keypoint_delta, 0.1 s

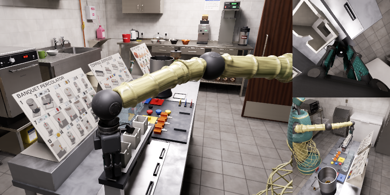R -110 465 520, 0 100 0, 31 0 -95, 25. Base. Camera 614, 0 38 93, 100 0 0

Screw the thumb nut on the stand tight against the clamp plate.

R501500500503501492496501509 B500500500
